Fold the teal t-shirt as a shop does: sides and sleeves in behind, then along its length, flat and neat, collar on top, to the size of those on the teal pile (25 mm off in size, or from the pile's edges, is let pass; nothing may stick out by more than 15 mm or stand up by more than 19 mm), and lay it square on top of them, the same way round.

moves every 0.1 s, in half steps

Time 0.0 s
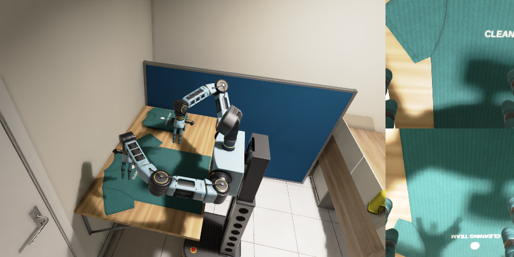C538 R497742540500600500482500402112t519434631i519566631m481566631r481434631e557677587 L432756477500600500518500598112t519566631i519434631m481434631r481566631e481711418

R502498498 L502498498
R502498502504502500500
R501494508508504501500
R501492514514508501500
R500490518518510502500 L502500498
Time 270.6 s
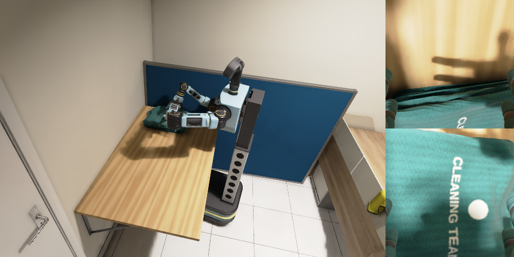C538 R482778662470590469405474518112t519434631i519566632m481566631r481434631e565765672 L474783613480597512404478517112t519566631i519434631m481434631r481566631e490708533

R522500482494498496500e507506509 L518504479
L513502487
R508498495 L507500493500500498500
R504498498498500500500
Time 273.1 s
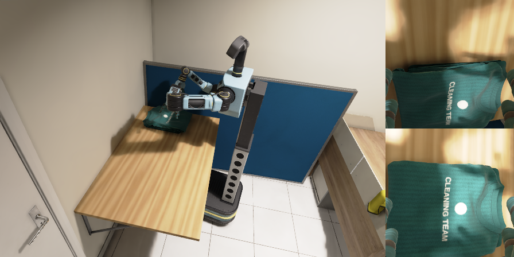C538 R484742660472590467404476518112t519434631i519566632m481566631r481434631e566731673 L475748611482598512404480517112t519566631i519434631m481434631r481566631e490673531

R502454500e502446500 L504452498e500450502
R502464500e504454500 L502464498e500458504
R504478498 L502478500
hold
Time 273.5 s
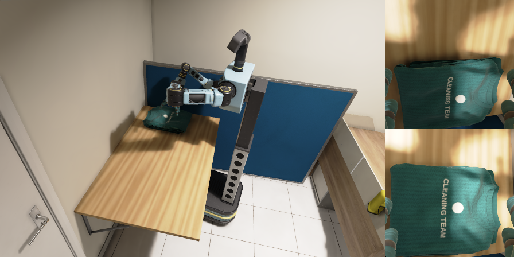C538 R484736660472590467404476518112t519434631i519566632m481566631r481434631e567723673 L475742611482598512404480517112t519566631i519434631m481434631r481566631e490665531

R502496500 L502496500
hold
hold
hold
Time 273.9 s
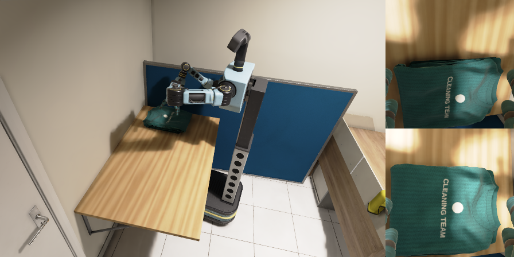C538 R484735660472590467404476518112t519434631i519566632m481566631r481434631e567723673 L475741611482598512404480517112t519566631i519434631m481434631r481566631e490665531

hold
R502500504504500500500
R498508524512502501500e493500487
R495520554524506498500e488502471
R501532580535510493500e484504452
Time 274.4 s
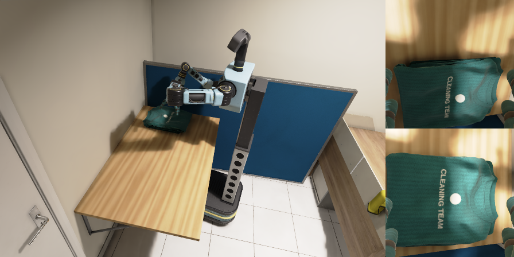C538 R483737666471592475405475518112t519434631i519566632m481566631r481434631e566724671 L475741611482598512404480517112t519566631i519434631m481434631r481566631e490665531

R512540591541510485500e482504446
R525542584540510481500e484502446
R529534565530506480500e488500457
R523520538519504486500e492498473
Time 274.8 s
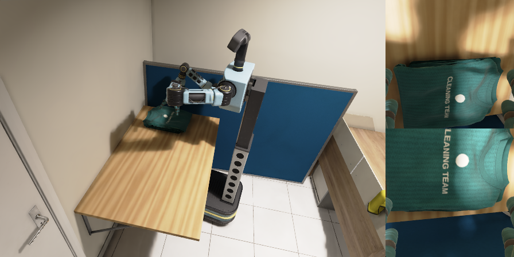C538 R486744680480598495403481517112t519434631i519566632m481566631r481434631e564724663 L475741611482598512404480517112t519566631i519434631m481434631r481566631e490665531

hold
R508502505
hold
hold
hold
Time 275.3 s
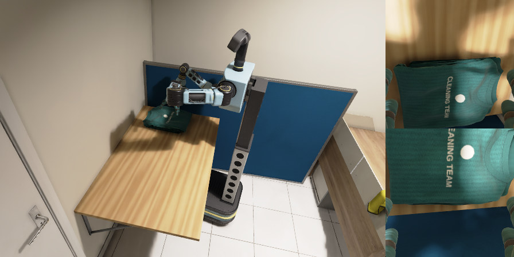C538 R488745681482598498403483518112t519434631i519566632m481566631r481434631e563724661 L475741611482598512404480517112t519566631i519434631m481434631r481566631e490665531

R502504500 L502502500
R502514500e496514502 L502514500e500516502
R502530500e496530502 L502530500e500532502
R502546500e498546500 L502548498e500548502
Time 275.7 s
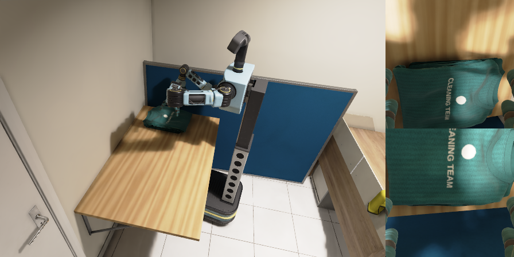C538 R488748681482598498403483518112t519434631i519566632m481566631r481434631e564726661 L475745611482598512404480517112t519566631i519434631m481434631r481566631e490667531

R502560500e500552500 L502560500e500558502
R502562498e502554500 L502562498e500560502
R502558498e500552500 L504556500e500556502
R502550498e498550500 L504550498e500552502
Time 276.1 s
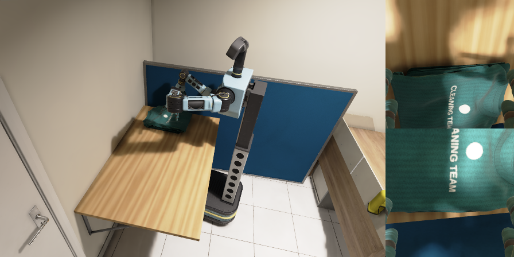C538 R487759681482598498403483518112t519434631i519566632m481566631r481434631e564736661 L475755611482598512404480517112t519566631i519434631m481434631r481566631e490677531

R502548500e496550502 L502548500e500552502
R504548500e496552502 L502550500e500554502
R502552500e498552502 L502552500e500556502
R502552500e498552500 L502552500e500554502
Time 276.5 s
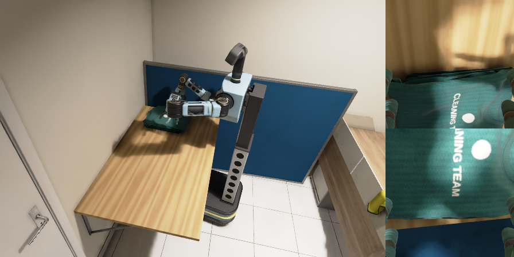C538 R488768681482598498403483518112t519434631i519566632m481566631r481434631e564745661 L475764611482598512404480517112t519566631i519434631m481434631r481566631e490686531

R502550500e498550502 L502550498e500552500
R502542500e494548501 L502542498e500548500
R502528500e492540501 L502528498e500538500
Re494522501 L502514500
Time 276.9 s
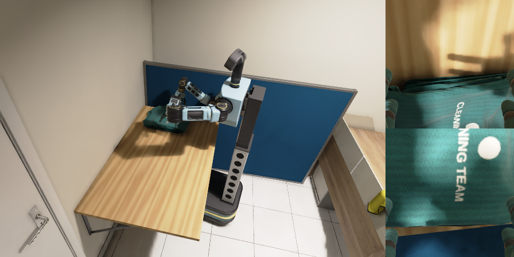C538 R487775681482598498403483518112t519434631i519566632m481566631r481434631e564753661 L475771611482598512404480517112t519566631i519434631m481434631r481566631e490694531

hold
hold
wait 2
R502502500t500504500i500496500m500495500r500505500 L503500506t500496500i500505500m500505500r500495500
R502504502t500512500i500488500m500488500r500512500 L505500514t500488500i500512500m500512500r500488500
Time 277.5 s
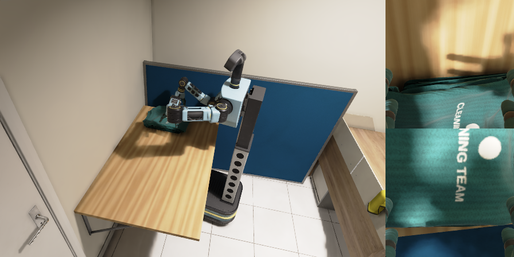C538 R487775681482598498403483518112t519435631i519565632m481565631r481435632e563754661 L475771611482598512404480517112t519565631i519435631m481435631r481565631e490695531

R502504504t500512500 L504500522
R501506506t500511500i500490499m500490499r500510499 L504500526498500500500t500490499i500510499m500510499r500490499
R501506508502500498500t500511500i500491499m500490499r500510499 L506500529t500490499i500510499m500510499r500490499
R501508508t500512500i500490500m500489500r500510500 L505502531498500500500t500489500i500511500m500511500r500489500
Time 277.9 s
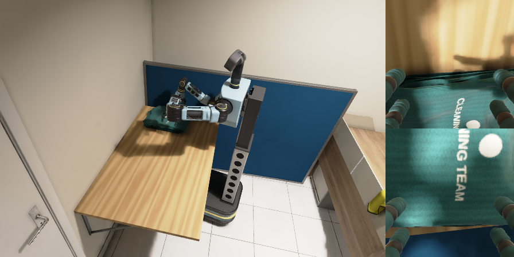C538 R487776682482598498403483518085t519450631i519552631m481551631r481448631e563754662 L476771615482598511404480518086t519550631i519448631m481449631r481551631e489695535

R501508508t500511500i500489500m500488500r500511500 L507502533498500500500t500488500i500512500m500512500r500488500
R501508508t500511500i500489500m500488500r500512500 L505504535t500488500i500512500m500512500r500488500
R501508508t500512500i500489500m500488500r500511500 L507504537498500500500t500488500i500512500m500512500r500488500
R501508508502500498500t500512500i500489500m500488500r500511500 L505506539498500500500t500488500i500512500m500512500r500488500
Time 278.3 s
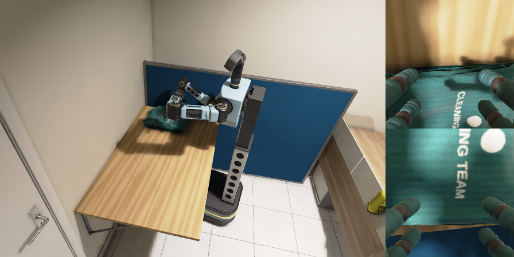C538 R487778683483599499403484517058t519465631i519539631m481538631r481461631e563754662 L476772621482598510404481518057t519535631i519462631m481462631r481538631e489696542

R501510508t500512500i500488500m500488500r500512500 L507506539498500498500t500488500i500512500m500512500r500488500
R501512508t500512500i500488500m500488500r500512500 L507508537498500498500t500488500i500512500m500512500r500488500
R501512506t500511500i500488500m500488500r500513500 L507510535t500488500i500512500m500512500r500488500
R503512506502502498500t500506500i500487500m500489500r500513500 L507512533498500500500t500495500i500512500m500511500r500489500
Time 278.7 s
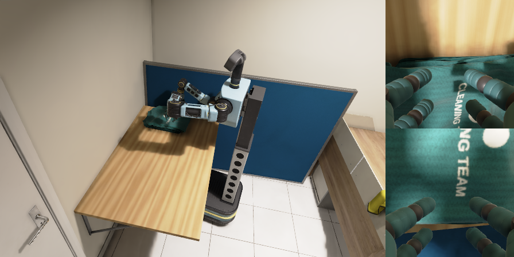C538 R487780685484599500403484517030t519480631i519526632m481524631r481475631e564754663 L477774628484598509403482518028t519520631i519476631m481476631r481524631e489698549

R503510506t500504500i500494500m500494500r500506500 L507514533498500500500t500496500i500506500m500506500r500494500
R503512506i500494500m500495500r500505500 L507514531498500500500t500499500i500502500m500501500r500499500
R502512504502500498500t500505499i500494498m500494498r500506498 L506516529498498500500t500493498i500507497m500508497r500492497
R502514504t500501500i500497500m500498500r500502500 L506516527498498500500t500499500i500502500m500501500r500499500
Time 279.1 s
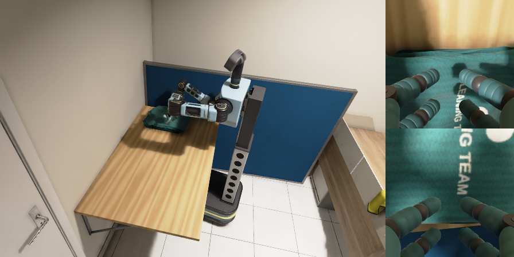C538 R487782686485599501403485518017t519484631i519517631m481516631r481483631e564754664 L478776633484598507403483518017t519516631i519483631m481483631r481517631e490700556

R502512502i500499500 L504518524498500500500t500496499i500508498m500508498r500492498
R502512502502500498500 L506518521498500500500t500502501i500499501m500499501r500501501
R504512500t500499500 L504518518498500498500
R502512500 L505518514498500498500
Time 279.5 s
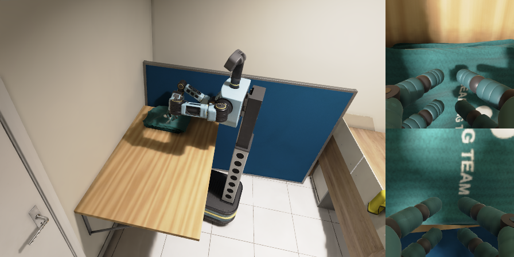C538 R487784687486599502403486518016t519484631i519516631m481516631r481484631e564754664 L478780637485599505403484518013t519515631i519486631m481486631r481514631e492702561

R502512498 L503518512498500500500
R502512498 L503518510498500500500
R504512498 L503518508498500500500
R504512498 L504518504
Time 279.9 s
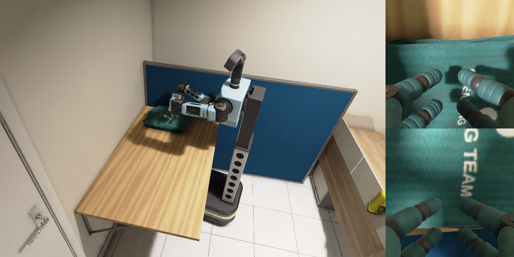C538 R488787687486599502403486518016t519484631i519516631m481516631r481484631e565755664 L479783639486599504403485518015t519516631i519484631m481485631r481516631e493705565

R504510498 L504516502498500500500
R504510498 L502516500498500500500
R504510498 L504516500
R504510498 L504518498
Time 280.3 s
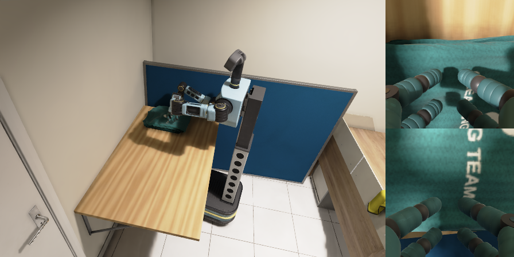C538 R488789687486599502403486518016t519484631i519516631m481516631r481484631e566755663 L479786640486599503403486518015t519516631i519484631m481485631r481516631e494706566

R504508498 L506518499
R506506499 L506518497
R506506499 L506516499500500500500
R504506498 L506514497
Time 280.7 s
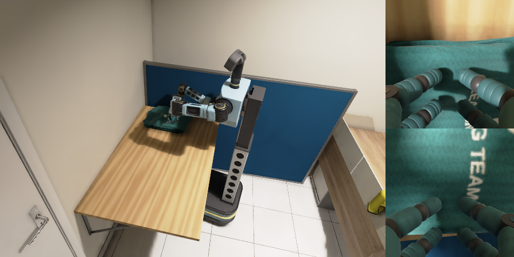C538 R489790687486599502403486518016t519484631i519516631m481516631r481484631e567756663 L480789640486599503403486518015t519516631i519484631m481484631r481516631e494708567

R502508498 L506512499
R502508498 L504512496
R504512498 L504512498
R504512498 L504512496
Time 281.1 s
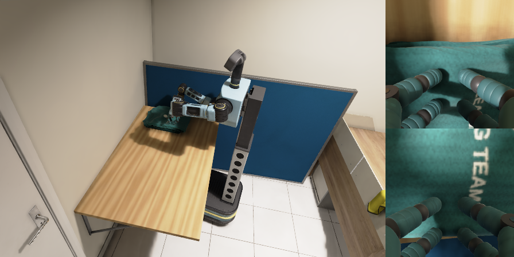C538 R489792687486599502403486518016t519484631i519516631m481516631r481484631e567756663 L480792640486599502403486518015t519516631i519484631m481484631r481516631e495709567

R504514496 L504512498
R504514496 L504514498
R504514498 L504512498
R504512498 L504512498
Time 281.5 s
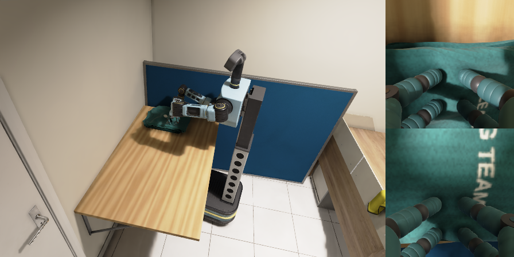C538 R489794686486599502403486518016t519484631i519516631m481516631r481484631e568757663 L481794640486599502403486518015t519516631i519484631m481485631r481516631e495710568

R506508499 L506508497
R508502497 L508504497
R510500497 L510500497
R512498497 L512498497
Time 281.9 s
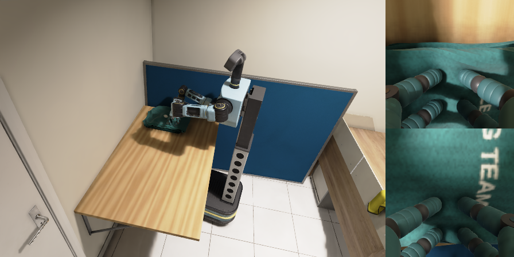C538 R490795686486599502403486518016t519484631i519516631m481516631r481484631e569757662 L482795640486599502403486518015t519516631i519484631m481485631r481516631e495711568

R514500497 L514498495
R516500495 L514500495
R518500496 L516500495
R518498496 L518500496
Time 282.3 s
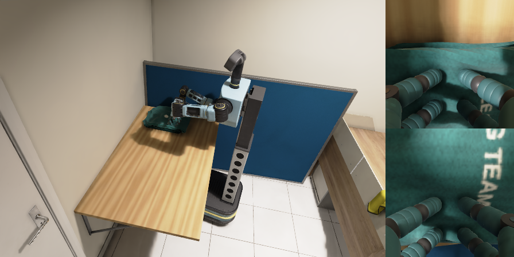C538 R492796686486599502403486518016t519484631i519516631m481516631r481484631e571758662 L484795639486599503403486518015t519516631i519484631m481485631r481516631e495711567

R518498496r500500499 L518498496
R518500496 L518498496
R518500496 L518500496i500499500
R518500496 L518500496
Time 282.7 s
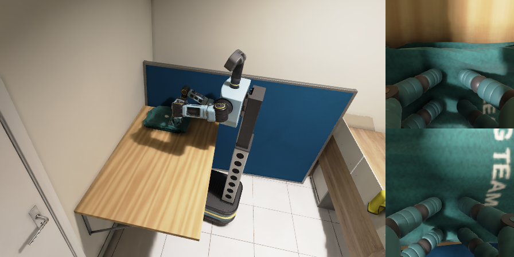C538 R495796685486599502403486518016t519484631i519516631m481516631r481485630e574759661 L487795639486599503403486518015t519516631i519485631m481485631r481516631e495711567

R516500495r500499501 L518500496
R516498495 L516498495
R514498497 L516500495m500499500
R514498497 L514500495
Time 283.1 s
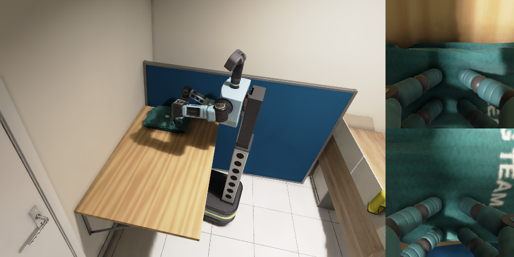C538 R498796685486599502403486518016t519484631i519516631m481516631r481484631e576760661 L489795638486599503403486518015t519516631i519484631m481485631r481516631e495710566

R512500497 L514500495
R512500497 L510498497
Li500498501
L504498498
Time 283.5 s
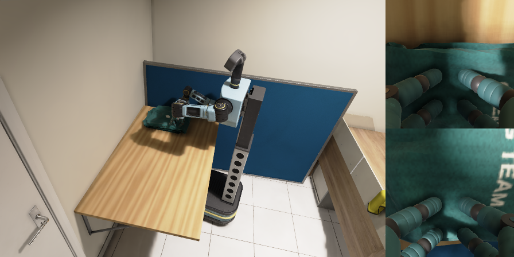C538 R500796685486599502403486518016t519484631i519516631m481516631r481484631e578761661 L491795638486599502403486518016t519516631i519484631m481484631r481516631e495710566

hold
hold
Rr500499500 Li500499500
hold
hold
Rt500499500
hold
hold
hold
Rt499499500
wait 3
Rr500499501 Li500499500
Rt501500500 Li500499500
Li500500501
Rt501501500r500499500 Li500500501
Li500500501
Li500500499
L504500498
R506498497 L506500499
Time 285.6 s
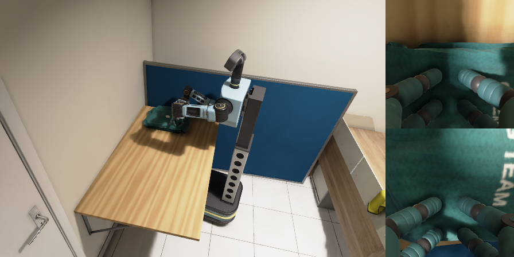C538 R500796685486599502403486518016t519484631i519516631m481516631r481484631e578761661 L491795638486599502403486518015t519516631i519484631m481484631r481516631e495710566

R510500497 L510500497i500499500
R512500495 L512500497
R512500497 L512500495
R512498497 L512500497i500499501e500494502
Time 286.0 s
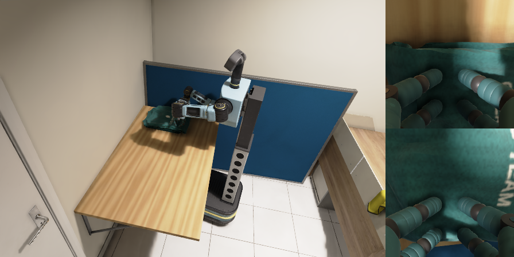C538 R501796684486599502403486518016t519484631i519516631m481516631r481484631e579761660 L493795637486599503403486518015t519516631i519485630m481484631r481516631e495710566

R512498497 L512500495
R512500495t499499500 L512500497
R512496497 L510496497i500498501
R508488497 L508488497
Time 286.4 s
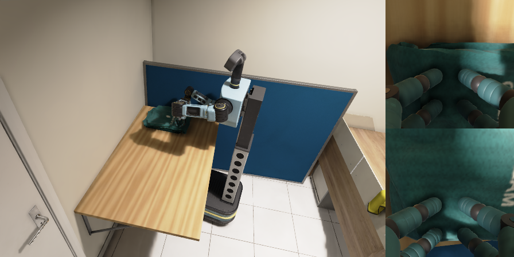C538 R503796684486599502403486518016t518484631i519516631m481516631r481484631e581762660 L494795637486599502403486518015t519516631i519485631m481484631r481516631e494710566

R506478499 L506478499
R504470498 L504470498
R502466498r500501500 L502466498i500500499
R500466498 L500466498
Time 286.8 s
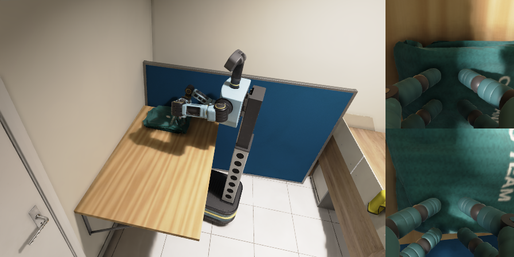C538 R504791684486599502403486518017t518484631i519516631m481516631r481483631e580762660 L495791637486599503403486518017t519516631i519483632m481484631r481516631e494707565

R496466498502500504500 L496466498500500504500
R490466497501500506500 L488468497501500508500
R478468496503500510500t501500500 L478468494501500510500
R466468495503500512500 L464468493503500512500
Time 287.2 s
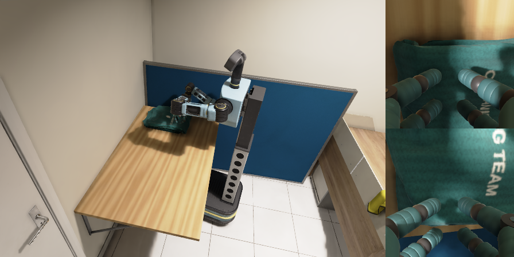C538 R502786684483599503403483518017t518484631i519516631m481516631r481484631e579761660 L493785637482598503403482518016t519516631i519484631m481484631r481516631e493704564

R454470496503500514500 L455472490503500512500
R446472495503500514500 L445474491503500512500
R444476497503500514500 L443478491503500514500
R444480497501500512500 L444480493503500514500
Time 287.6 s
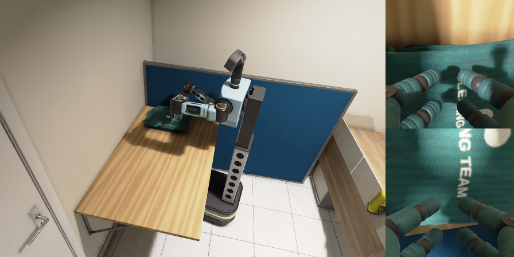C538 R493781683475597505405475517017t519484631i519516631m481516631r481484631e573759661 L484781636476597505405475518016t519516631i519484631m481484631r481516631e492701561

R448484498501500512500 L448484494503500512500
R448484498499498512500 L450486496501500512500
R450486498499498514500 L450488496501498512500
R452488500499498514500 L450488496501500512500
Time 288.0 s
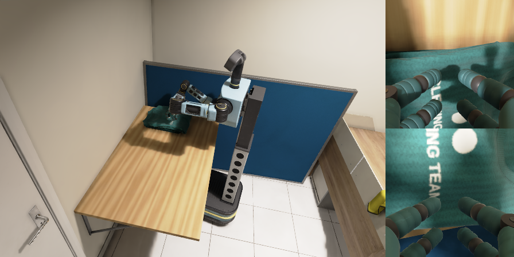C538 R483779683469595504406469517017t519484631i519516631m481516631r481484631e568757661 L475779635469595505407468518016t519516631i519484631m481484631r481516631e491700560

R452490500499500512500 L450488498503500510500
R454490500499500512500 L450490498503500510500
R454490500501500510500 L452492498503500510500
R456492500501498510500 L456494498501500510500
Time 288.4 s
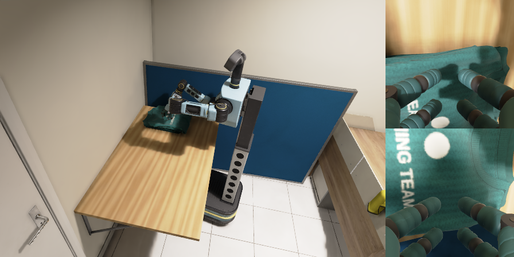C538 R475777683463593503409463517017t519484631i519516631m481516631r481484631e564754661 L466777635463593507409463517016t519516631i519484631m481484631r481516631e491699559

R460494501499498510500 L460494499501500508500
R464496501499498510500 L464496499501500508500
R468496501499500508500 L466496499501500508500
R472496502499500508500 L472498500501500506500
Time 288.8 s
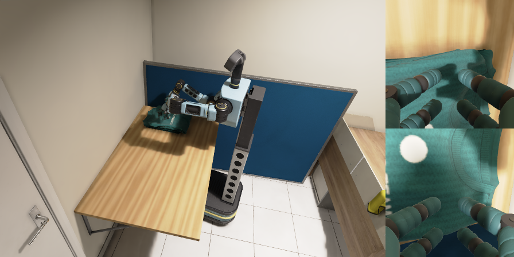C538 R468777684458591503410458516017t519484631i519516631m481516631r481484631e560752662 L459776635459591507411458517016t519516631i519484631m481484631r481516631e491699559

R478498502 L478498500501500506500
L488498499
hold
L500498498
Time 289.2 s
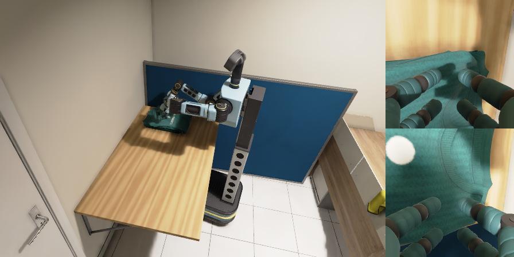C538 R465777684456590502411457516017t519484631i519516631m481516631r481484631e559751662 L456776635457590508412456517016t519516631i519484631m481484631r481516631e491699560

hold
R502498498
Rt500503500i500496500m500496500r500504500 Lt500496500i500502501m500503500r500497500
R500500500502500502500t500504500i500494500m500494500r500505500 L500502502t500494500i500504501m500504500r500495500
R496504502502500504500t500505500r500505500 L498506506502500504500i500504500m500505500
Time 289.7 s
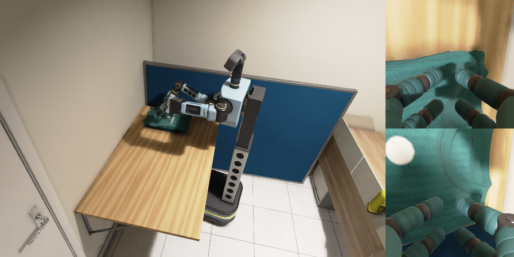C538 R464777684456590503412456516010t519487631i519512631m481512631r481488631e559751662 L455777635456590508412456516010t519512631i519486631m481486631r481513631e491700560

R492510503503500508500t500505500i500494500m500494500r500505500 L493510511501500508500t500494500i500505500m500505500r500495500
R490514505503502510500t500505500i500494500m500494500r500505500 L491512515503500510500t500494500i500506500m500505500r500495500
R487516507505502512500t500505500i500494500m500494500r500505500 L488516519503500512500t500494500m500505500r500495500
R485518507505502514500t500505500r500505500 L486518521503500514500i500505500m500505500r500495500
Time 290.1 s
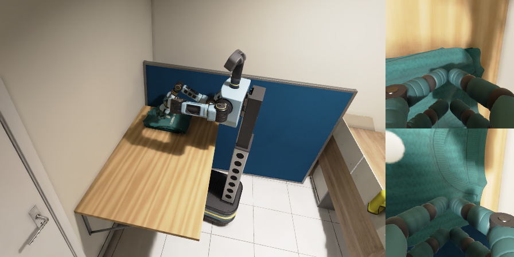C538 R462779685451587505415451516000t519492631i519506632m481507632r481492632e560752662 L453779638451587509415450516000t519505632i519491632m481492631r481507631e492701562

R483520509507502515500t500502499i500496498m500496498r500504498 L486520523505502516500i500505500m500505500r500496500e511512533
R481522508507502517500t500507497i500487494m500487494r500513494 L484522525505502516500t500493497i500511495m500509496r500490496e513516533
R479524508507502517500t500504498i500492497m500492497r500507497 L482522525505502516500t500495497i500507496m500506497r500494497
R479524508507502517500 L482524525505500516500t500497498i500505498m500503498r500496498
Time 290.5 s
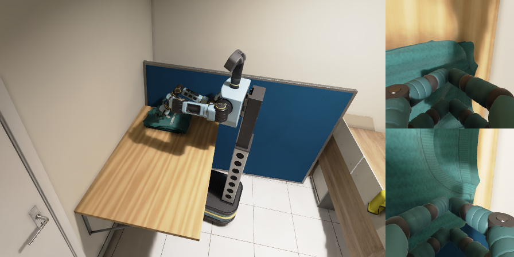C538 R458783687443582509420442515000t519493631i519505631m481506632r481494631e562753662 L450783642443582511420442515000t519505631i519492631m481493631r481506631e494704568

R479522508507502517500 L482522525504500518500t500496498i500506498m500505498r500495498
R481520508507502517500m500493497 L484522525504500518500
R483518507507502517500t500503499i500494497m500494497r500506497 L486520523505500516500t500496499m500505498
R487518507505502514500 L486518519505500514500i500506497
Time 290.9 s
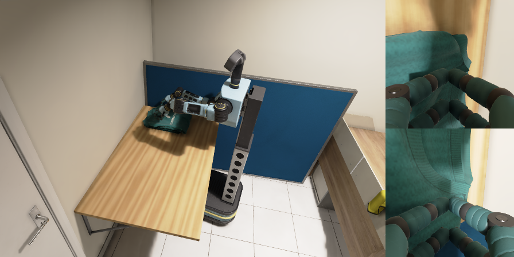C538 R454787689436576512426435513000t519493631i519505632m481506632r481493631e563754661 L446787647436576513426434514000t519505631i519492632m481493631r481506631e497708573

R490514505505502512500 L489514515503502512500t500497498
R492512503503502508500i500495497 L493510511t500497498i500505497m500504498r500495498
R494506501t500503498m500495497r500505497 L496506506501500506500
R496502500502500504500r500505498
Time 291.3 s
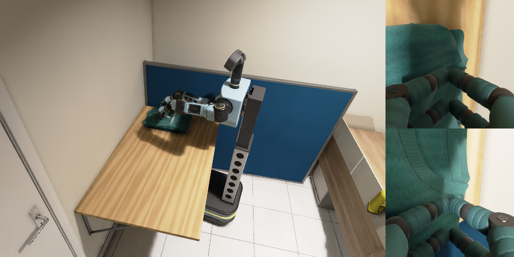C538 R453789689433572514429431513000t519493631i519505631m481506631r481493631e564755661 L445789649432572514429431513000t519505631i519492631m481493631r481506631e500711576

R500500498t500502499
Ri500495498r500505498 L502498498
R502498498500500500500
Lt500498499r500496498
hold
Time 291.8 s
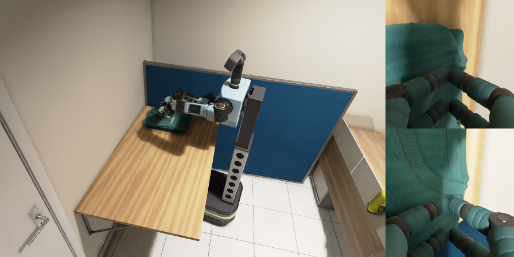C538 R452789689432572514429430513000t519493631i519505631m481506631r481493631e564755661 L445789649432572514429430513000t519505631i519492631m481493631r481506631e500712576

Ri500496498m500496498
Rr500504498
Li500504498
Lr500496498
Rt500502499
Lm500504498
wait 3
R502496498 L500496496
Rm500496498e494508498 Lt500498499e496504498
Re492518497 Le494508496
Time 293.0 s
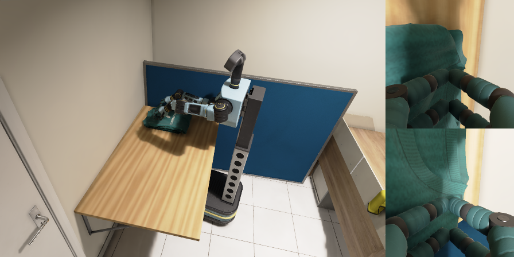C538 R452789689432572514429431513000t519492631i519505631m481506631r481493631e564755661 L444789649432572514429430513000t519505631i519492631m481493631r481506631e500712576

Re492526497 L502498498m500503498e493512493
Rr500503498e492530501 Lr500497498e491514493
Re490536501 Le491516491
Re490540503 Le489518491
